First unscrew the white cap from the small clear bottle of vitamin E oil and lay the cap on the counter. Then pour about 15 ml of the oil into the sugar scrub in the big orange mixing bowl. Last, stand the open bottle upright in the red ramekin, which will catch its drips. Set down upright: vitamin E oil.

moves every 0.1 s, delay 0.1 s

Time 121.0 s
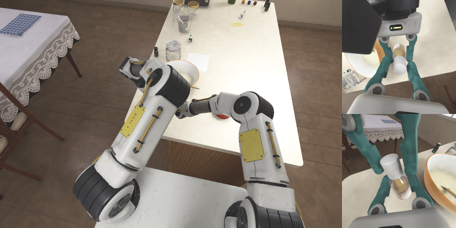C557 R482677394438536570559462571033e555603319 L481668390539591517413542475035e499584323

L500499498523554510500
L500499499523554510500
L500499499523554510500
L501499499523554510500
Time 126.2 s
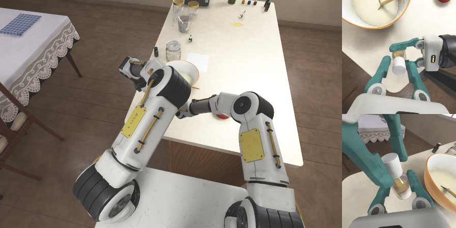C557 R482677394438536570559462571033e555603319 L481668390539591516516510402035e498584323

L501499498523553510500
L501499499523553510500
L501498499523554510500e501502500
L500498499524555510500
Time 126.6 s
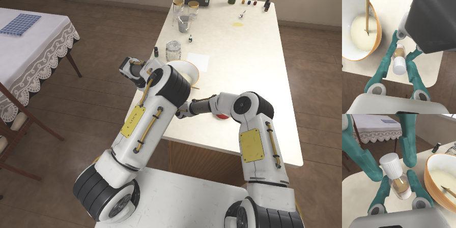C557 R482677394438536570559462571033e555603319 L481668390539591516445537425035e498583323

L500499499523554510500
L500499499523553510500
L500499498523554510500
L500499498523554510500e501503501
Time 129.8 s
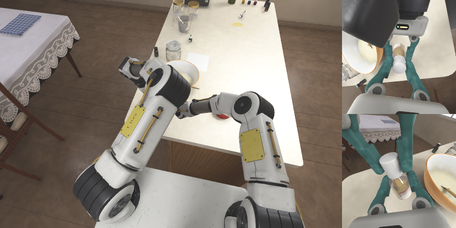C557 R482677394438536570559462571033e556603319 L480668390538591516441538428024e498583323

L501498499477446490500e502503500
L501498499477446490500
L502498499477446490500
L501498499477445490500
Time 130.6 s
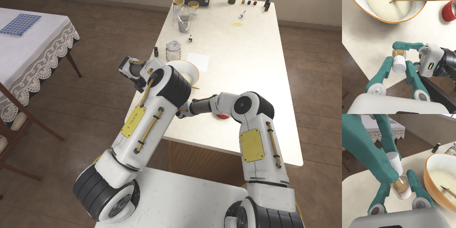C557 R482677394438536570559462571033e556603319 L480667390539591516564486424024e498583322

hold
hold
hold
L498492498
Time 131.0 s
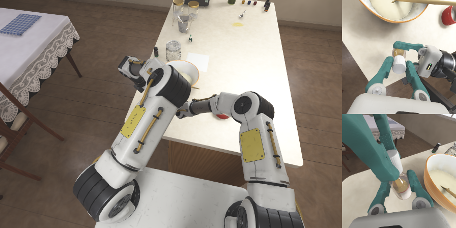C557 R482677394438536570559462571033e556603319 L480667390539591516564486425024e498583322

L495487497
L493485496500500501500
L492487495499500503500
L490491495498500505500
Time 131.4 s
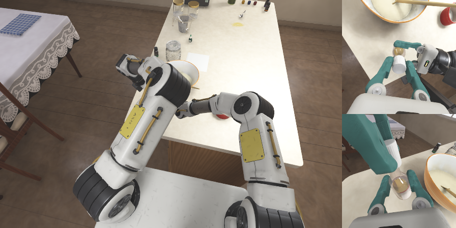C557 R482677394438536570559462571033e555603319 L478663389538591516565486425024e498580321

R501497499 L489498495498501506500
R502493502499501502500 L489512497497501509500
R504488505498502505500 L490525498495500512500
R507481508497502508500 L491533498495500513500
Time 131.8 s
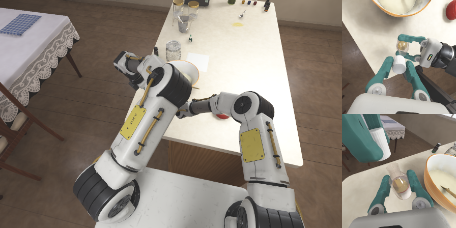C557 R482675395438536570560463571033e557603319 L474665388529595512565490425024e500584322

R509475510497503511500 L492535498495500513500
R511469513496504514500 L492535497495500513500
R512465516495504516500 L492535498496500512500
R515462519495505516500 L494535498497500510500
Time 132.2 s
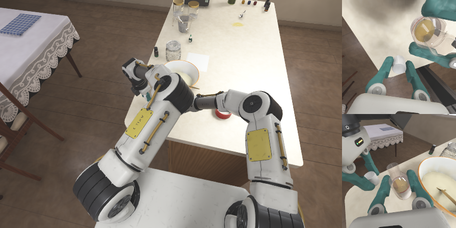C557 R485666400437530571568477570033e564602318 L470679388512599504566495425024e502595324

R517462523495506516500e520509496 L495535498497500508500
R521467529496507513500e514511497 L497531498498500506500
R525474533497508510500e509514498 L498526498499500504500
R526481532499508506500e503514500 L498521499
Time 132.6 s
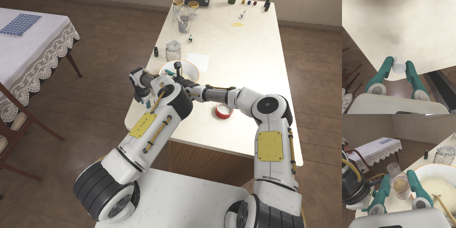C557 R492652410438522575576496565033e569605317 L468692387502600500567499426024e502605326

R523487529500508503500e498515502 L499518499500500501500
R518493523500506501500e495514502 L499516499e496508502
R513496517500505500500e494511501 L500513498501500500518e499512501
R507498509e495507501 L500507498
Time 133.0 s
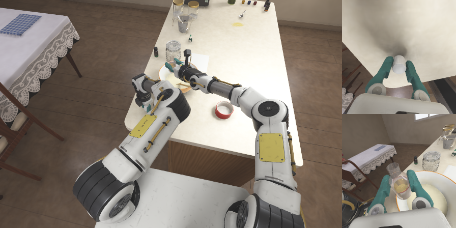C557 R501648422444521580582500557033e569610317 L468700387500600500567500426024e501609327

R503499502 L500502499500500500500
L500499499
hold
hold
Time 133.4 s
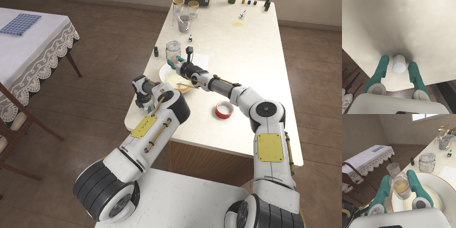C557 R503647424445521581583500556033e568610317 L468701387500600500567500426042e501610327

hold
hold
hold
hold
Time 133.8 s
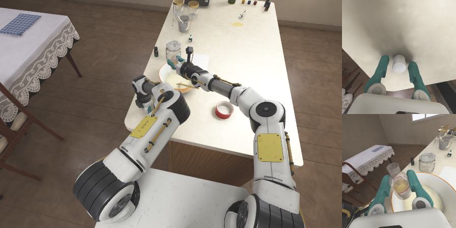C557 R503648424445521581583500556033e568610317 L468701387500600500567500426042e501610327

R499497497
hold
R499498497
hold
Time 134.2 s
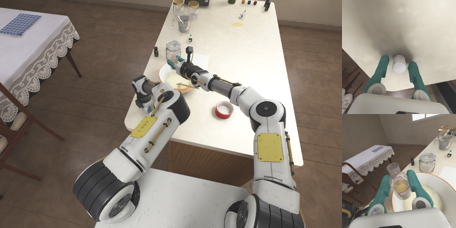C557 R502647423445521581583500556033e568610317 L468701387500600500567500426042e501610327

hold
hold
R499500497498501504500 L500490499
R498503496496503507500 L500480499
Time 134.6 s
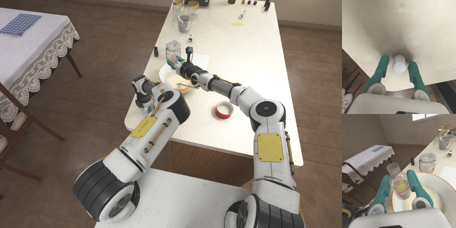C557 R502647423445521581583500556033e568610317 L468701387500600500567500426042e501610326

R496506495493505511500 L497467498501500498500
R495508494490506513500 L491461496501500495500
R495509494488507515500 L482460494502500489500
R495508495488507515500 L473464493503500484500
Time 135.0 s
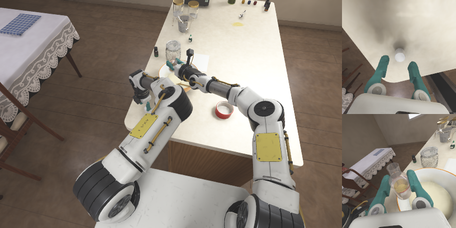C557 R501650422447521582585519549033e566609318 L466688387505600502567498426042e500600326

R495508495488507514500 L467467492504500481500
R495508495487507514500 L466468491505500480500
R495508495487507514500 L469471491504500481500
R496507495486506514500 L473474493504500483500
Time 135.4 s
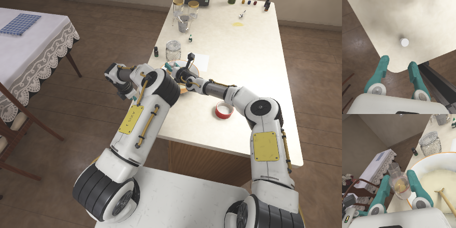C557 R499654421451525583583544536033e565608318 L454676384529595508565486425042e487589331

R497507495486506514500e490493502 L479479494503500486500
R497507495486506514500e490491501 L485484495502500490500
R497507495486505513500e490492501 L492491497
R498508495485505513500e492496501
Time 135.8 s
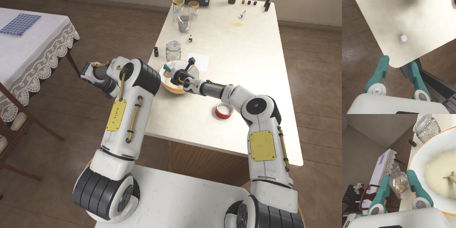C557 R497658419452532582574564519033e562606319 L446669382545589511562478425042e478587333

R498507495485505513500e492496501
R498507495485504513500e493498501
R497506496485504512500 L501499498
R497507496485503512500
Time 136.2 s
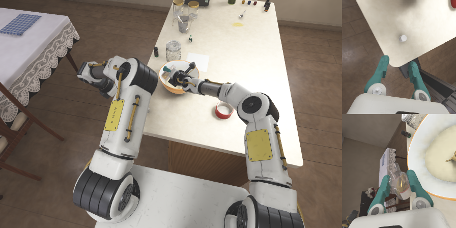C557 R496662418450539577562579500033e559604319 L446669382545588511562478425042e478587333

R498506496484503513500
R499506496484503512500
R499503496484502512500e502514500 Le500501500
R498500496484501512500e504516499
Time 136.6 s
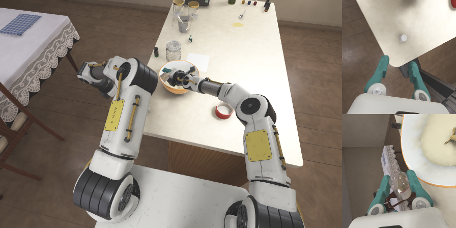C557 R495665417446547570548585479033e559608319 L446669382545588511562478425042e478587333

R500497497487501512500e507519498
R499495497490500512500
R500494498493500511500
R500495497494500509500e504517498
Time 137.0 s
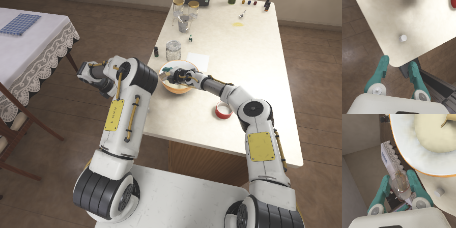C557 R494664417439549562533587464033e562614319 L446669382545588511562478425042e478587333

R500495498495500508500
R501495498495500507500
R501495498496500507500
R501496497497500506500
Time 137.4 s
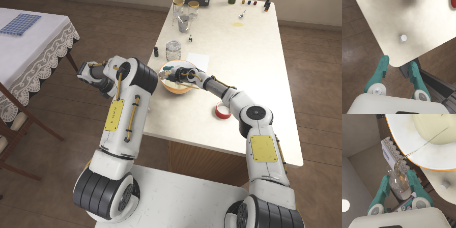C557 R494662417434547559524587457033e563618318 L446668382545588511562478425042e478587333

R500496498498500505500
R500497498498500504500
hold
hold
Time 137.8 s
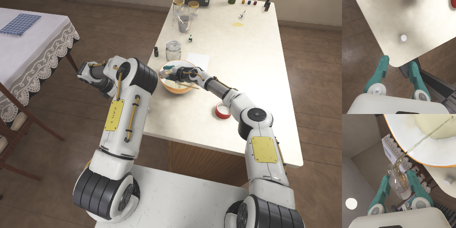C557 R494661417431545557518587454033e563620318 L446668382545588511562478425042e478587333

hold
hold
hold
hold
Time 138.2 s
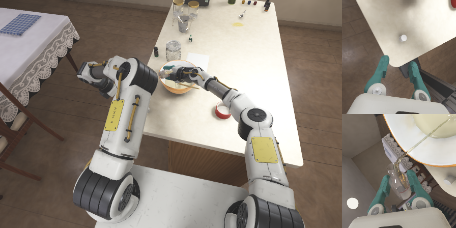C557 R494661417431544557518587454033e563620318 L446668382545588511562478425042e478587333

hold
hold
hold
hold
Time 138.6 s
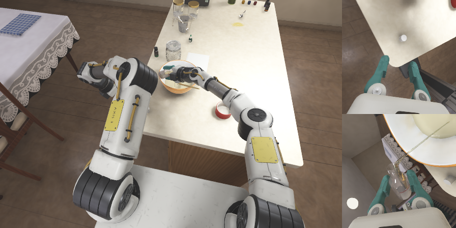C557 R494661417431544557518587454033e563620318 L446668382545588511562478425042e478587333

hold
hold
hold
hold
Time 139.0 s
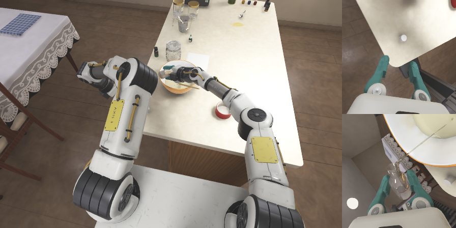C557 R494661417431544557518587454033e563620318 L446668382545588511562478425042e478587333

hold
hold
hold
hold
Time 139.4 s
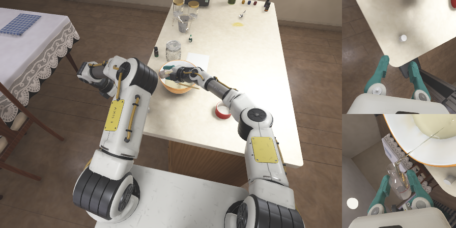C557 R494661417431544557518587454033e563620318 L446668382545588511562478425042e478587333

R501500498502500496500
R502502498506500492500
R502504499509500487500
R502504499511500485500
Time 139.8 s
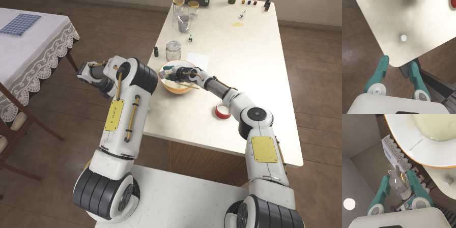C557 R494662417434546560524588459033e563617318 L446668382545588511562478425042e478587333

R502502500513500484500
R502500500514499484500
R503498500515499485500
R503496500516498487500
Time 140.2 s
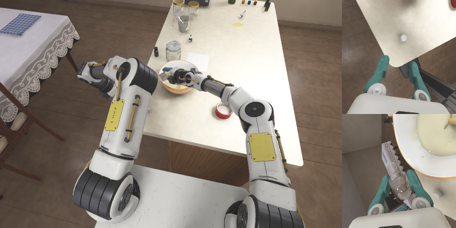C557 R495663417444548568544586475033e561608319 L446668382545588511562478425042e478587333

R503494500517498487500
R503493500516497487500
R504491501516497487500
R504491501516496487500
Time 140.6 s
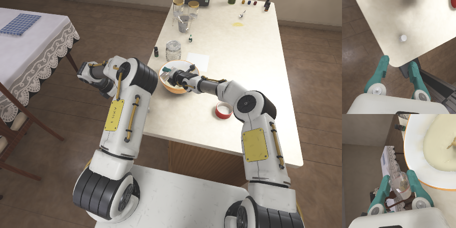C557 R496662418449541576559580496033e555600319 L446668382545588511562478425042e478587333

R504491501516496487500
R505490501516496487500
R505490501515496487500
R504490502514495486500
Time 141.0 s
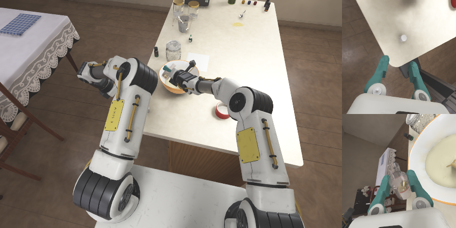C557 R497658419452533581572567516033e550596318 L446668382545588511562478425042e478587333

R504489502515494486500
R505489502515494486500e501501500
R506490501514494486500
R506490501513494486500
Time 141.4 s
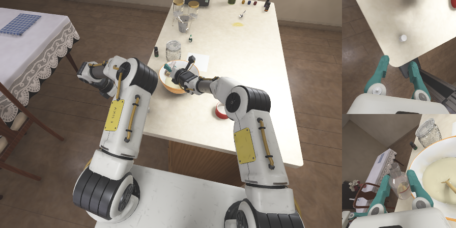C557 R499655420451527583582547533033e549594318 L446668382545588511562477425042e478587333

R506489501513493486500
R505488502513493485500
R505488502513493485500
R505488502512494485500
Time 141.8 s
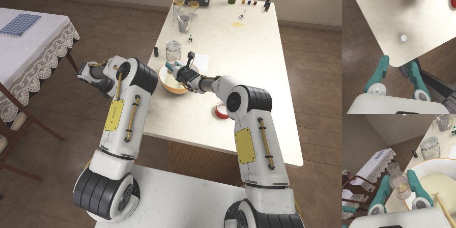C557 R501651422448522583585523547033e549593318 L446668382545588511562478425042e478587333

R505490501511494487500
R504492500508495490500
R503495499505497494500
R502497499
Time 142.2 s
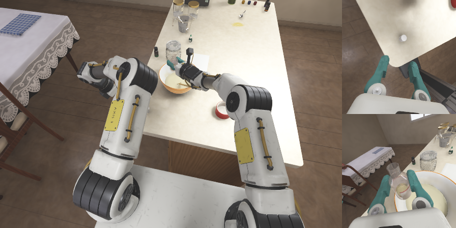C557 R502648423446520581583502555033e549592318 L446668382545588511562478425042e478587333

hold
hold
hold
hold
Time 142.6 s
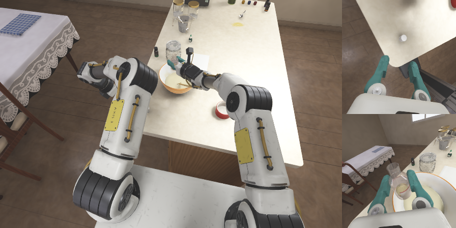C557 R503647423445520581583500556033e549592318 L446668382545588511562478425042e478587333

R502498498
L502499498
hold
R501499499
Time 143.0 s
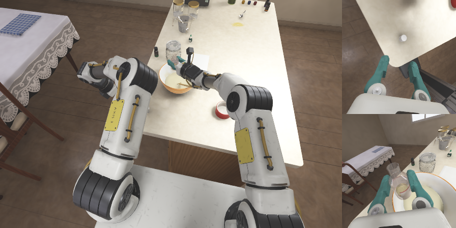C557 R503647423445520581583501556033e549592318 L446668382545588511562477425042e478587333

hold
R501499498
hold
hold
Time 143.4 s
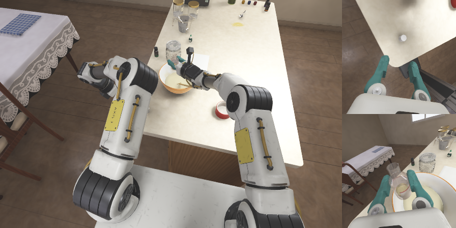C557 R503647423445520581583501556033e549592318 L446668382545588511562478425042e478587333

hold
hold
hold
hold
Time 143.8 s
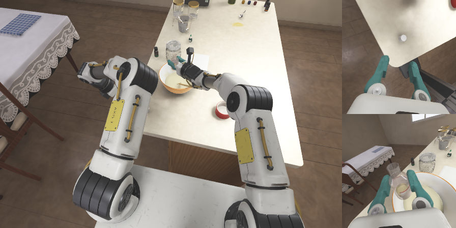C557 R503647423445520581583501556033e549592318 L446668382545588511562478425042e478587333

hold
hold
hold
R508496495500501500500
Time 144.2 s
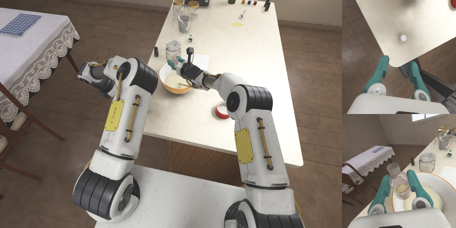C557 R503647423445520581583501556033e549592318 L446668382545588511562478425042e478587333

R516493490500502500500
R527489485500504500500
R535487481500505500500
R542486477500505500500
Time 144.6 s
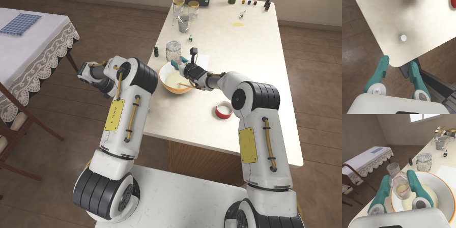C557 R510645419449520584585501552033e553584315 L446668382545588511562477425042e478587333

R548487475500506500500
R551490473500506500500
R553493473500507500500e515477484
R552499473500507500500e516483486
